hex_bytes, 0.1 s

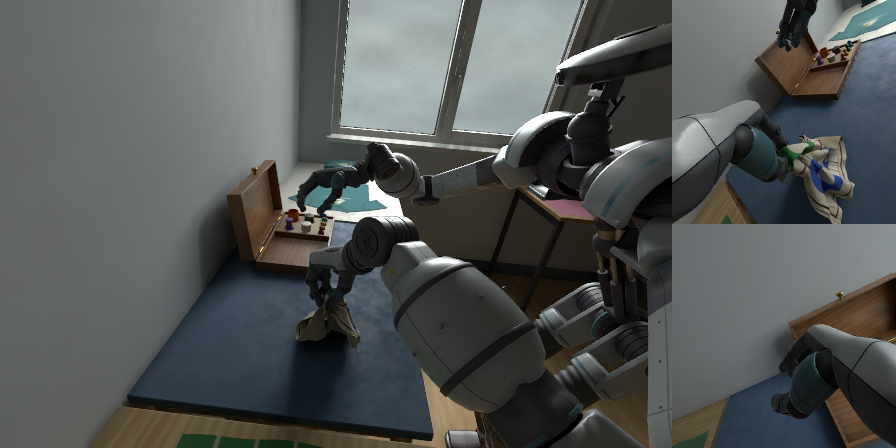R -41 346 807, -41 56 -72, -87 0 50, 42, tips 21 27 153, 30 89 155, 6 89 155. L 16 453 546, -6 100 5, 72 8 -69, 0, tips 21 -46 153, 30 -66 155, 6 -65 155. Base. Camera 1401, 3 44 90, 100 -7 0

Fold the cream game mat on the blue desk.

800800800800800800A5C8008008008008008008008008007EB7B56D481B7F67A9FED800800800800800800800800800800800800
